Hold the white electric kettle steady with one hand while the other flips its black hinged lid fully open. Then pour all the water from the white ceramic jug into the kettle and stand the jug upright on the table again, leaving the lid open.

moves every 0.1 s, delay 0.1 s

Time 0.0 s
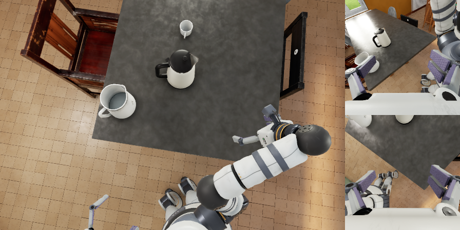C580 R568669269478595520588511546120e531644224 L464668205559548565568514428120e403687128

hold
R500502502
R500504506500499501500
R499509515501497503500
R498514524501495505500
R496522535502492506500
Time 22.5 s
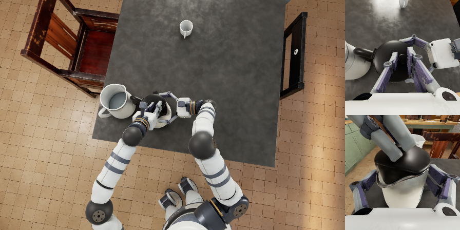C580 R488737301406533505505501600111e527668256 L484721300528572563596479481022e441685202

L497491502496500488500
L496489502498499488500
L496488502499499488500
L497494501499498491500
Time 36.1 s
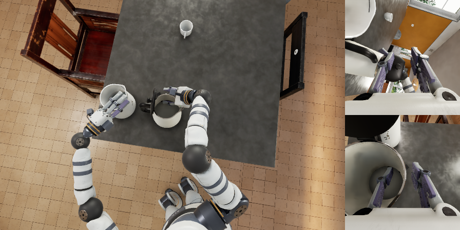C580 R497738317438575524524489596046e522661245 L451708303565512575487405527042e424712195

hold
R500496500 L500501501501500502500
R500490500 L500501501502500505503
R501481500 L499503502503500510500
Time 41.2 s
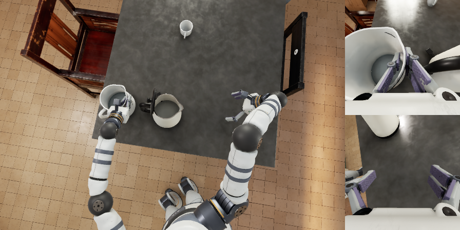C580 R573742304443582505537521591120e562663262 L447741313513567573599498484011e436703203

L500491500
R500499500 L500481500
L500472501
L499474500
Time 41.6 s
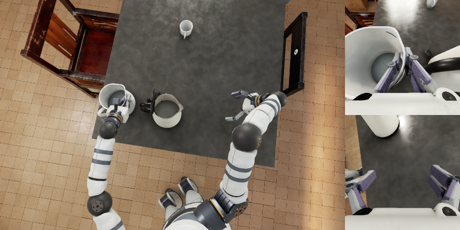C580 R573742304443582505537521591120e562663262 L447737313513567573599498484010e436702203

L500480499
hold
hold
L500498500
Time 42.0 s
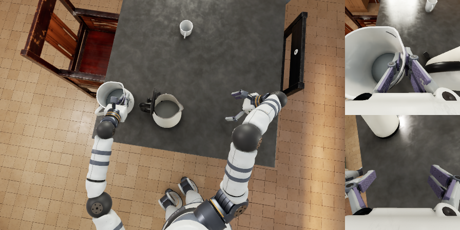C580 R573742304443582505537521591120e562662262 L447731312513567573599498484010e437698203

hold
L500498500500500503500
hold
hold
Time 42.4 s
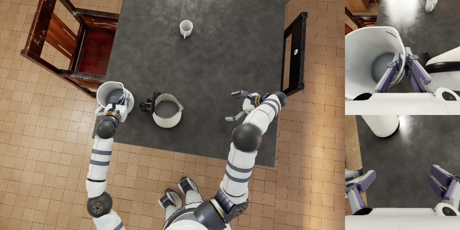C580 R573742304443582505537521591120e562662262 L447731312512567573599499484010e437698203

L500496496
L500495490
L500491480499500501500
L501488471498500499500
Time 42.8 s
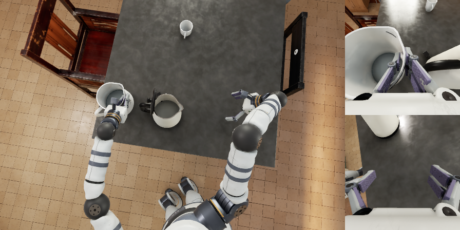C580 R573742304443582505537521591120e562662262 L447730310512567573599499485010e435697202

L502483461497500497500
L505480454496501496500
L510476450496501496500
L515474450497501495500
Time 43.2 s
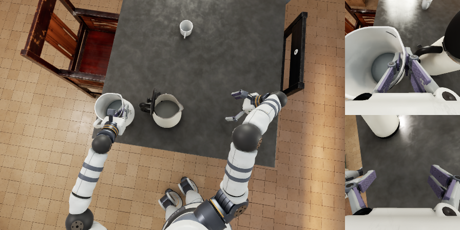C580 R573742304442582504537521591120e562663262 L449724295516570570599492485010e424690191

L521471452499501494500
L525470456499501493500
L530468461500501493500
L534467464499500493500
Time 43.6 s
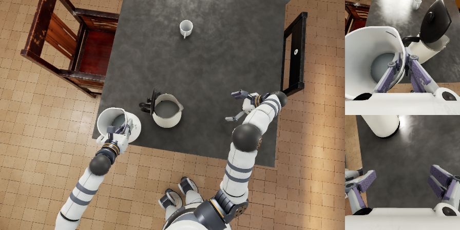C580 R573742304442582504537521591120e562663262 L457714277523569569597482486010e415682178

L538466468500500492500
L542466472500500491500
L545467478500501491500
L548467482500501490500
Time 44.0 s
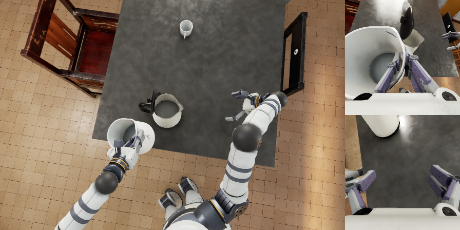C580 R573742304443582505537521591120e562663262 L472702265531566568594470487010e415675171

L550468488500500489500
L551470493500500488500
L552473501500500488500
L551476509501500487500
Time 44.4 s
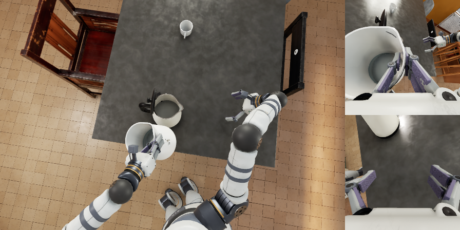C580 R573742304443582505537521591120e562662262 L491690261541561567588454488010e421668173

L550481518501500486500
L547486525500500485500
L541493532500500485500
L534498536500499485500
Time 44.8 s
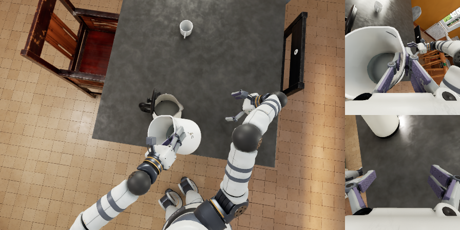C580 R573742304443582505537521591120e562662262 L511684269553552567577438488010e431666183

L526504540500499486500
L520508541499499488500
L513511540500499489500
L508512538500499490500
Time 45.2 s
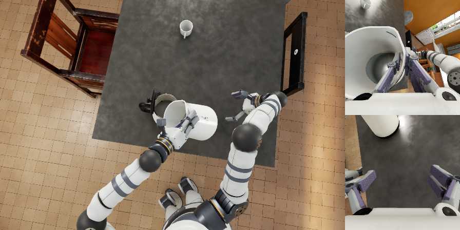C580 R573742304443582505537521591120e562662262 L521687284561542567565425488010e440673195

L504511532500499492500
L502509525499500494500
L501506518500500495500
L500503511
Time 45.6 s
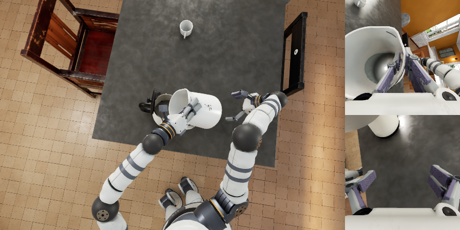C580 R573742304443582505537521591120e562662262 L524692296565536567558419489010e447684204

L499500505500499498500
L500499501
hold
L500499499500500498500
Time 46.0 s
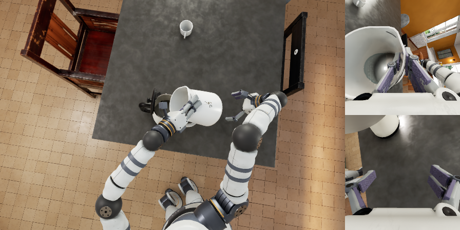C580 R573742304443582505537521591120e562662262 L524693298565535568556418489010e449686205

L499498499
L499498499500500498500
hold
L498498500500500497500
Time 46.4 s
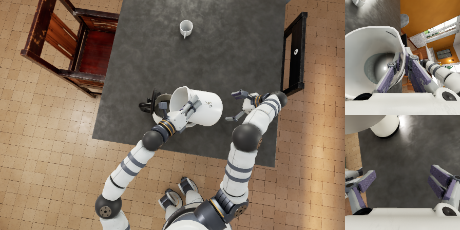C580 R573742304443582505537521591120e562662262 L524693298565535568555417489010e449687205

L495498500500500495500
L491497500500500492500
L486496500500500488500
L482496500500500485500
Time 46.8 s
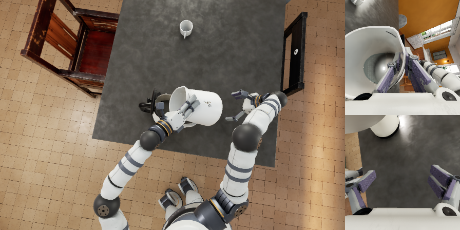C580 R573742304443582505537521591120e562662262 L522692299567530568549414489010e446689205

L479498500499500483500
L479498500500500483500
L480498500499500483500
L483498500500500485500
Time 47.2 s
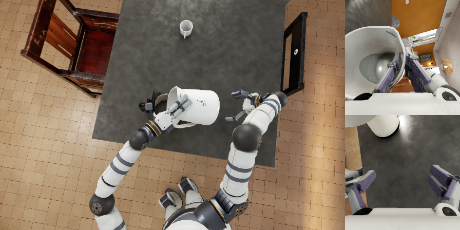C580 R573742304443582505537521591120e562663262 L514692299572515567530405490010e439699204

L487498500500500486500
L491497500500500488500
L494495500499500489500
L496495499500500490500
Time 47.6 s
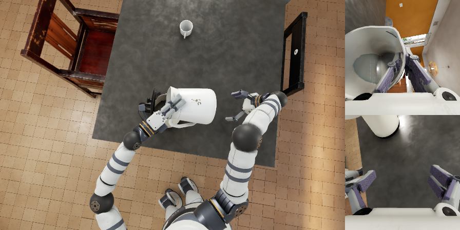C580 R573742304443582505537521591120e562662262 L509692299574504567514402490010e436708203

L496495500500500490500
L497495499500500491500
L498494500500500492500
L499496499500500493500
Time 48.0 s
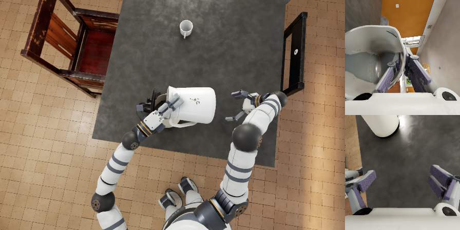C580 R573742304443582505537521591120e562662262 L507690299574497567504401490010e436712203

L499496500500500493500
L498495500500500493500
L498494499500500492500
L498494499500501492500
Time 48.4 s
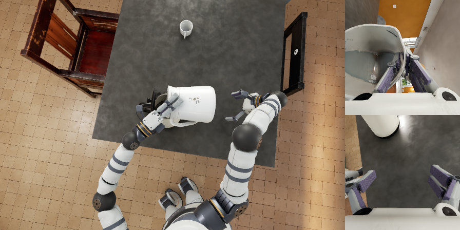C580 R573742304443582505537521591120e562662262 L506689299573492567498400491011e436715203

L497493499500500492500
L496494500500500493500
L495493500500500492500
L495492500500500492500
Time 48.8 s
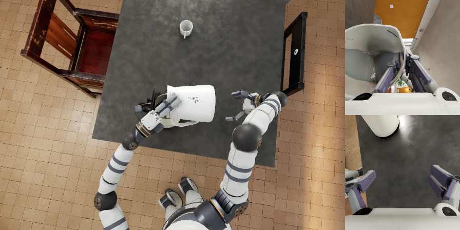C580 R573742304443582505537521591120e562662262 L505687299573487567490401491011e436718203

L496492500500500492500
L495492500500500492500
L493491500500500491500
L492490500500500490500
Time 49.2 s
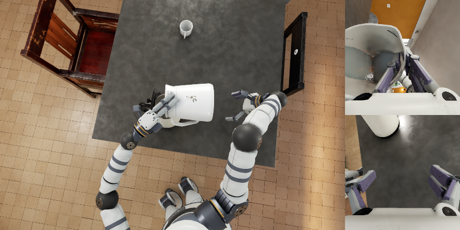C580 R573742304443582505537521591120e562662262 L503685299572481567482402491011e437720203

L493491499500500491500
L494492499500500492500
hold
L498496500500500496500
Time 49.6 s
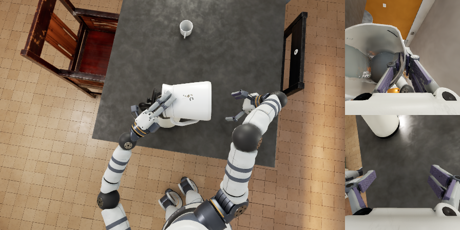C580 R573742304443582505537521591120e562662262 L500682299570475567473404491011e438723202

hold
hold
hold
hold
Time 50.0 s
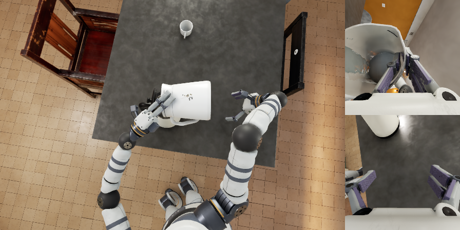C580 R573742304443582505537521591120e562662262 L500682299569474567472404491011e438723202

hold
hold
hold
hold
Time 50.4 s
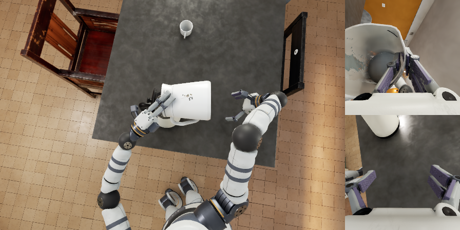C580 R573742304443582505537521591120e562662262 L500682299569474567472404491011e438723202

hold
hold
hold
hold
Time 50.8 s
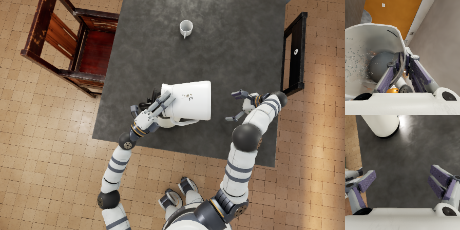C580 R573742304443582505537521591120e562662262 L500682299569474567472404491011e438723202

hold
hold
hold
hold
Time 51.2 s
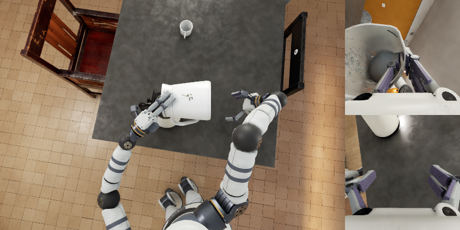C580 R573742304443582505537521591120e562662262 L500682299569474567472404491011e438723202

hold
hold
hold
hold
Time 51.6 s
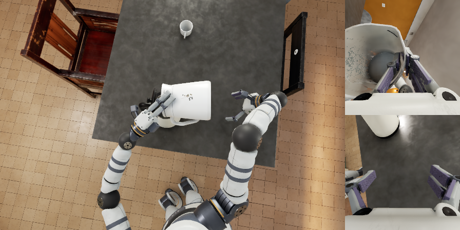C580 R573742304443582505537521591120e562662262 L500682299569474567472404491011e438723202

hold
hold
hold
hold
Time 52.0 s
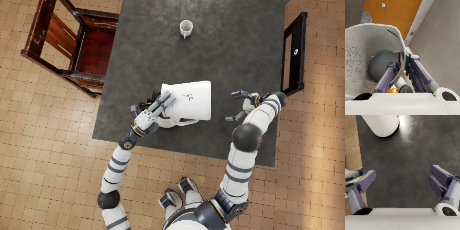C580 R573742304443582505537521591120e562662262 L500682299569474567472404491011e438723202

hold
hold
hold
hold
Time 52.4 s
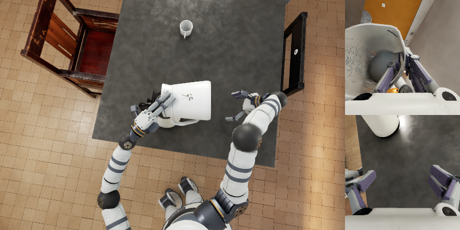C580 R573742304443582505537521591120e562662262 L500682299569474567472404491011e438723202

hold
hold
hold
hold
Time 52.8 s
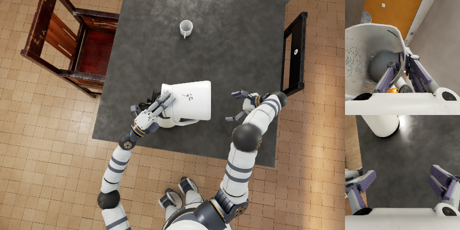C580 R573742304443582505537521591120e562662262 L500682299569474567472404491011e438723202

hold
hold
L500499500500500497500
L500499499500500496500
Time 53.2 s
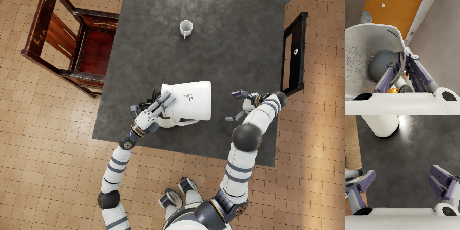C580 R573742304443582505537521591120e562662262 L500682299569474567472404491011e438723202

L499498499500500494500
L498498498500500493500
L498498499500500492500
L499498499500500492500
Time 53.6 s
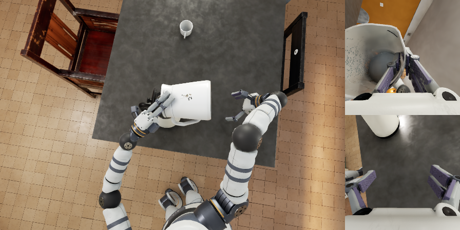C580 R573742304443582505537521591120e562662262 L499682299568470567467406492011e438725202

L500498499500501493500
hold
hold
hold
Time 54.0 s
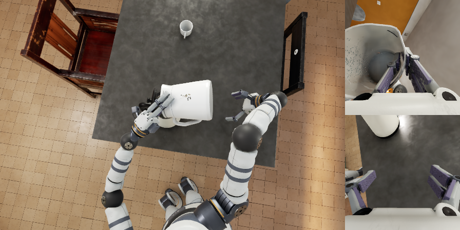C580 R573742304443582505537521591120e562662262 L499681299566466567462408492011e440729202

hold
hold
hold
hold
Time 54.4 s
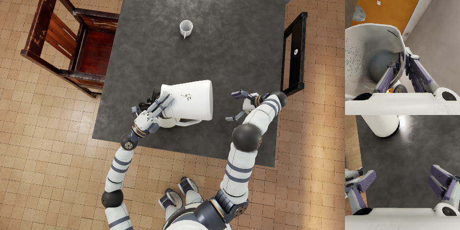C580 R573742304443582505537521591120e562662262 L499682299566466567462408492011e440729202

hold
L502498500500500500500
L504497500500500503500
L508497500500500509500
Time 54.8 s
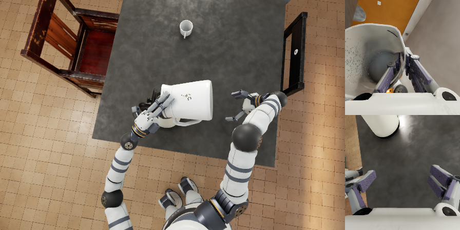C580 R573742304443582505537521591120e562662262 L500681299567468567463407492011e440728202

L511498500501499515500
L515502500501499520500
L516507500501500522500
L517510500500500523500
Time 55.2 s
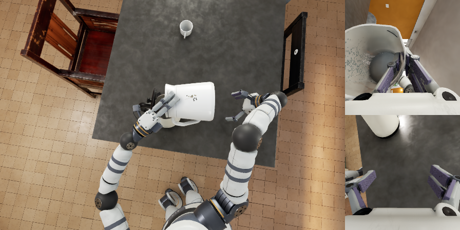C580 R573742304443582505537521591120e562662262 L504682299572484567486401491010e437718203

L517511499501500524500
L521508499501500524500e506456501
L524505498501500524500e513454503
L527500497501500524500e519454502
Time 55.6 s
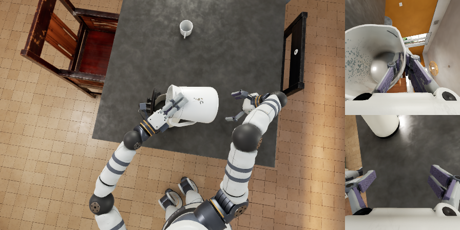C580 R573742304443582505537521591120e562662262 L512686299574509567521403490010e437703204

L527499493500500523500e522458501
L522493484501500522500e515458494
L513488473501500519500e505458487
L500485460501500517500e490458476
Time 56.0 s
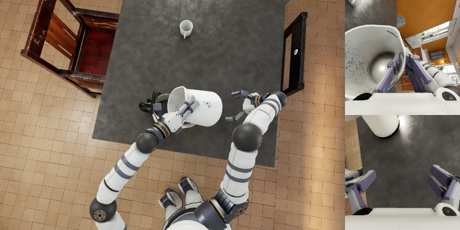C580 R573742304443582505537521591120e562662262 L522686295567532568552415489010e445685203

L490481450501501516500e482459468
L480482446501501515500e477464464
L472488447500501516500e474474463
L462494453501501516500
